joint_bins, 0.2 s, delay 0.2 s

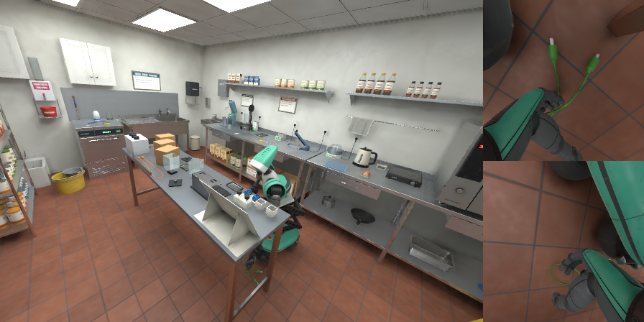R joints 45 11 -83 64 18 -40 -116, 383 38 191, 68 29 -67, -71 4 -70, 44, tips 15 18 124, 24 76 125, 6 76 125, -10 40 66, -22 39 59. L joints 31 18 -70 28 -53 -25 -29, 332 331 96, 79 44 -42, 36 23 90, 96, tips 15 15 122, 21 -96 126, 4 -97 125, -12 -97 122, -28 -95 107. Torso joints 16. Base. Camera 623 1481 1679, -11 -92 -38, -99 9 9

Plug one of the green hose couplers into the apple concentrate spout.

128 128 128 128 128 128 128 117 128 128 128 128 128 128 128 128 128 128 128 128 128 128 128 124 135 129 148 119 97 128 165 128 123 128 128 134 128 128 134 128 128 135 128 128 135 128 128 128 128 128
